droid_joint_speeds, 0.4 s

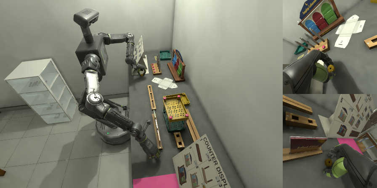R joints 30 78 -57 56 74 -29 34, 401 -728 15, 0 0 -100, 71 -71 0, 42, tips 15 18 124, 24 75 125, 6 75 125, -10 40 66, -21 39 60. L joints 77 29 -112 120 31 -89 119, 406 90 46, 0 0 -100, -97 -26 0, 19, tips 16 -28 124, 23 -62 125, 6 -63 125, -10 -43 56, -22 -42 51. Torso joints 452. Base. Camera 372 -1116 925, 0 72 -69, 99 -8 -8

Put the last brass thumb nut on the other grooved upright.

[-0.01, 0.00, 0.00, -0.01, 0.04, 0.01, -0.06, 0.73, 0.000, 0.015, 0.000, 0.000, -0.016, 0.000, 0.000, -0.016, 0.000, 0.000, 0.000, 0.000, 0.000, 0.000, 0.000, 0.00, 0.00, 0.00, 0.00, 0.00, 0.00, 0.00, 0.95, 0.000, 0.000, 0.000, 0.000, 0.000, 0.000, 0.000, 0.000, 0.000, 0.000, 0.000, 0.000, 0.000, 0.000, 0.000, 0.000, 0.000, 0.000, 0.000]
